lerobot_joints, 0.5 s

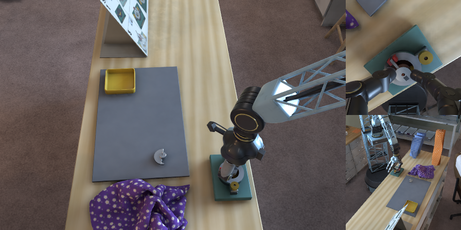R joints 7 35 8 108 -8 38 99, 693 -4 69, 0 0 -100, -6 -100 0, 24, tips 0 -25 176, 30 110 169, 0 22 178, -30 110 169. Torso joints 480. Camera 583 498 952, 33 -51 -80, -83 -56 2
{"j1.pos": 6.8, "j2.pos": 34.9, "j3.pos": 8.2, "j4.pos": 108.0, "j5.pos": -7.6, "j6.pos": 37.6, "j7.pos": 99.4, "grip.pos": 16, "thumb_x.pos": 0.0, "thumb_y.pos": -25.1, "thumb_z.pos": 175.7, "index_x.pos": 30.3, "index_y.pos": 109.6, "index_z.pos": 168.9, "middle_x.pos": 0.0, "middle_y.pos": 22.1, "middle_z.pos": 178.1, "ring_x.pos": -30.3, "ring_y.pos": 109.6, "ring_z.pos": 168.9, "t1.pos": 480.0}

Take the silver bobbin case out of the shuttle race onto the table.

{"j1.pos": 8.4, "j2.pos": 33.1, "j3.pos": 8.8, "j4.pos": 105.0, "j5.pos": -7.0, "j6.pos": 42.4, "j7.pos": 100.1, "grip.pos": 6, "thumb_x.pos": 0.0, "thumb_y.pos": -14.6, "thumb_z.pos": 172.1, "index_x.pos": 30.3, "index_y.pos": 99.5, "index_z.pos": 174.6, "middle_x.pos": 0.0, "middle_y.pos": 6.1, "middle_z.pos": 172.2, "ring_x.pos": -30.3, "ring_y.pos": 99.6, "ring_z.pos": 174.6, "t1.pos": 479.4}
